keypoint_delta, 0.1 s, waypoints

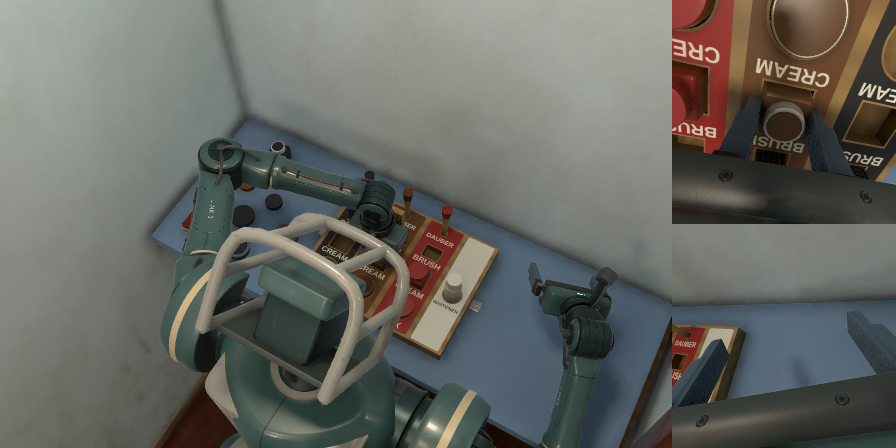R 349 1242 647, 5 54 84, 97 19 -18, 110. L -1 1325 754, 0 100 1, -85 0 52, 41. Base. Camera 1369, -6 84 53, 100 7 0

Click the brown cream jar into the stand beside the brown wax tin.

R500499500 L500497500510500493490500507 B500500500
